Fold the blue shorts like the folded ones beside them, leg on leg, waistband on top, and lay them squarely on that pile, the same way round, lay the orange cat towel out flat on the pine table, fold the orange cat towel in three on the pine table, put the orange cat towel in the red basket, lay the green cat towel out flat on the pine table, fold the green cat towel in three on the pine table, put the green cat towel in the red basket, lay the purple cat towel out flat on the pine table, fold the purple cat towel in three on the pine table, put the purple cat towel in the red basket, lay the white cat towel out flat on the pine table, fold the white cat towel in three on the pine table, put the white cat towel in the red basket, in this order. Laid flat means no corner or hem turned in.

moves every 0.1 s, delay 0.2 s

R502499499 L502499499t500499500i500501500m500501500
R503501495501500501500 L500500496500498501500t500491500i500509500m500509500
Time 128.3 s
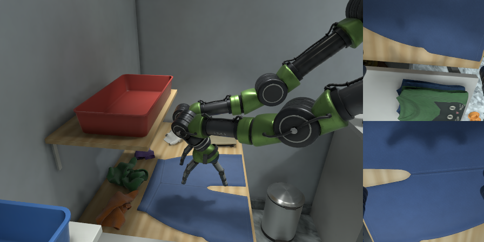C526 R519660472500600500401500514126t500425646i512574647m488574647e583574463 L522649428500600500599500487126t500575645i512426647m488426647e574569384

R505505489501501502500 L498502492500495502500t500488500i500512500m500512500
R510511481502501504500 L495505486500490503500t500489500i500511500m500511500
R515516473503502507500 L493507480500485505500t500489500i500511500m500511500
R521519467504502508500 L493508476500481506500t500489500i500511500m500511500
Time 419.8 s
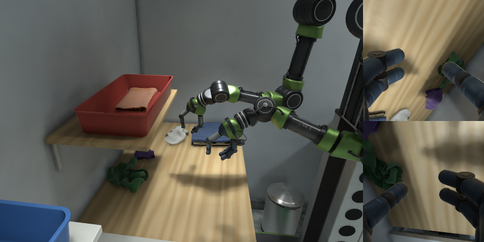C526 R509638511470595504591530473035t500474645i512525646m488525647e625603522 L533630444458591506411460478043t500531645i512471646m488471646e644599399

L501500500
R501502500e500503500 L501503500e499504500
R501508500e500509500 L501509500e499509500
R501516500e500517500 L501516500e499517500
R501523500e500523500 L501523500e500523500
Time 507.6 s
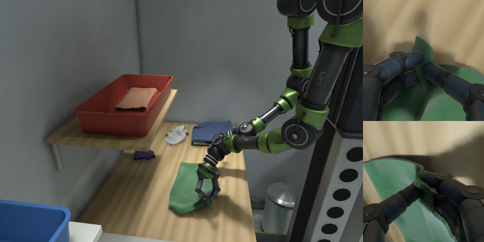C526 R543689519454589504586545475000t500493645i512504646m488503646e644590537 L531689446504592460406490468000t500506641i512492645m488493643e597594422

R528517495503500506500 L524517496501492496500
R523518497503500505500 L519517497501493496500m500518491
R515517498 L513516497501495497500
R510514498501500502500 L508513498501496498500
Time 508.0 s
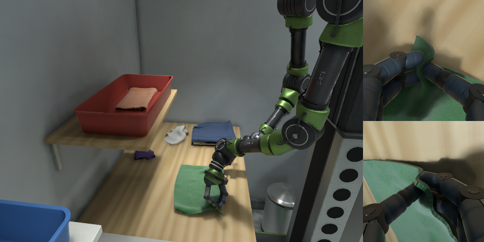C526 R552694517448585506582552476000t500493645i512504646m488503646e642590542 L539695445511592462409494459000t500506641i512492645m488493644e597594422

L505509499
R502504499
hold
R501500500
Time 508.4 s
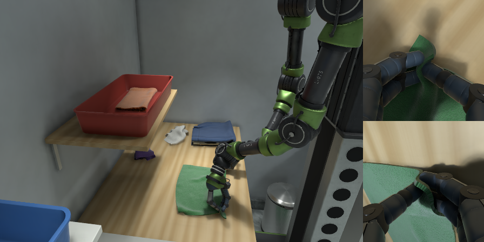C526 R555698517446584507581554476000t500493645i512504646m488503646e637591544 L541699444515592463411497455000t500506641i512492645m488493644e596594424

hold
L500499499
R501500501 L501499501500501501500
R502500504 L501499503500503501500
R502500508 L502499507499506503500
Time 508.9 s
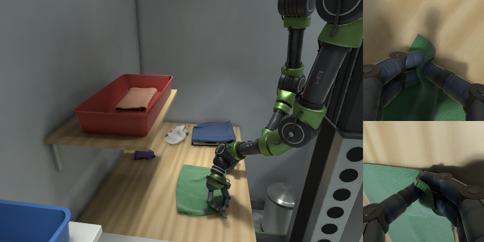C526 R555699517446584507581554476000t500493645i512504646m488503646e636591543 L541699444515592463411497455000t500506641i512492645m488493644e595594425

R503499512 L503499511499510504500
R503499515 L504499514499512504500
R504499517 L504499516499513505500
R504499517 L504499515499513505500
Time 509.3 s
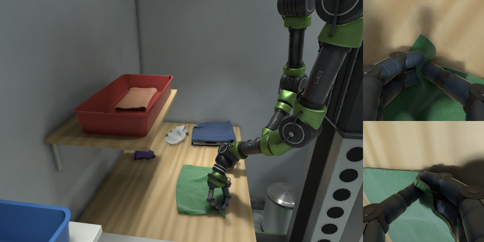C526 R556699520446584507581554476000t500493645i512504646m488503646e638591543 L542699447509592461407493463000t500506641i512492645m488493644e596594424

R504499515 L504499514499512504500
R504500512 L504499511500510503500
R503500509 L503500508500507502500
R502500506 L502500505500505502500
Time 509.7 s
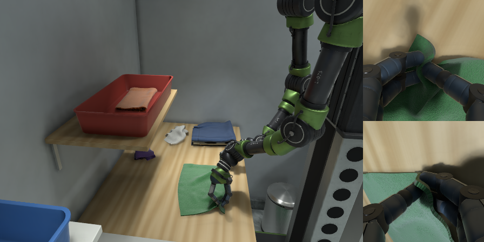C526 R557698526446584507581554476000t500493645i512504646m488503646e644590540 L543699452498591460403488477000t500506641i512492645m488493644e598594424

hold
hold
hold
hold
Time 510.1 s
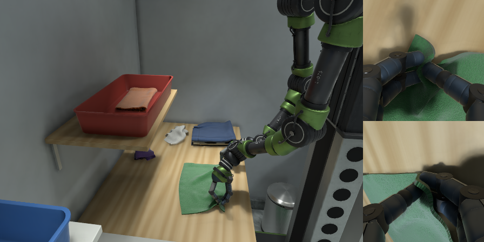C526 R557699528446584507581554476000t500493645i512504646m488503646e646590537 L543699454494591460403486482000t500507641i512492645m488493644e598594424

hold
hold
R500499499
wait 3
Rt500528482i500479488m500479488 Lt500482490i500517491m500514493
Rt500511492i500494495m500495495 Lt500497498i500503497m500501499
Rt500490499i500513499m500513500 Lt500516504i500486501m500485502
Rt500482500i500519500m500519500 Lt500522505i500481502m500480503
Rt500480502i500520501m500521502 Lt500525505i500479502m500479503
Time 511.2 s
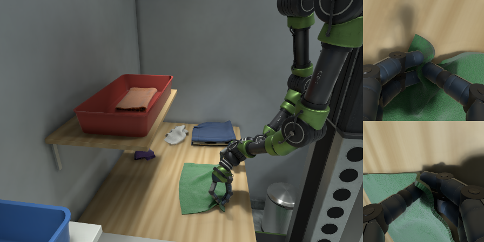C526 R557699528446584507581554476000t500493644i512505646m488505645e646590537 L543699454494591460403486482000t500507641i512491645m488491644e598594424

Rt500487501i500513501m500513501 Lt500513502i500488501m500488501
Rt500496501i500504501m500505501 Lt500504500i500496500m500496500
hold
Ri500499500m500499500
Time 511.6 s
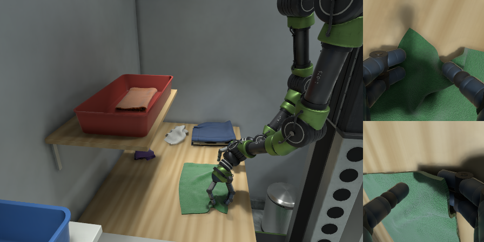C526 R557699528446584507581554477033t500474646i512524647m488524647e646590537 L543699454494591460403486482041t500530646i512472647m488471646e598594424

Rt500501500
L500499500
R501499499500500499500 L500498500
R503499500500500497500 L500497500501500500500
R505499500499500495500 L501497499502499500500
R507499500499500493500 L501498498503499500500
R508499499499500491500 L501498498504499500500
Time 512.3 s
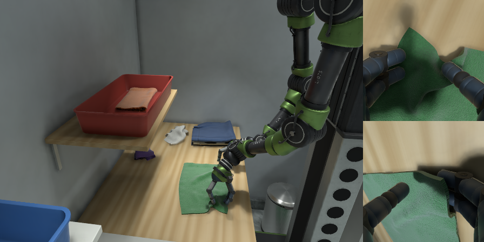C526 R557698528448585507582552477032t500475646i512524647m488524647e647589537 L543698454494592460403486482041t500530645i512472647m488472646e599594423

R508499499499500491500 L501499498505499499500
R509499499499500491500 L501499498505499499500
R510500499499500491500 L500499498505499500500
R510500499499500491500 L501499498504499500500
